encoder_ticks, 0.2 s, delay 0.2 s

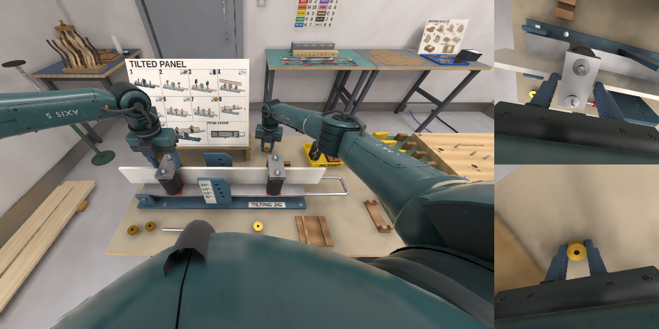R joints 72 17 -86 30 -97 74 -140, 625 -254 15, 1 0 -100, -45 -89 -1, 29. L joints 100 31 -108 91 -82 76 -137, 497 134 165, 1 0 -100, -26 -97 0, 58. Torso joints 423. Base. Head -15 49. Camera 105 -20 548, 64 -17 -75, -26 -97 0
2868,2243,1068,2389,940,2890,458,29,3184,2399,816,3084,1116,2918,489,58,423,0,0,2048,1878,2603

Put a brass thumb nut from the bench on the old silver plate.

2868,2243,1068,2389,940,2890,458,25,3229,2452,828,3143,1136,2953,569,53,423,0,0,2048,1879,2602
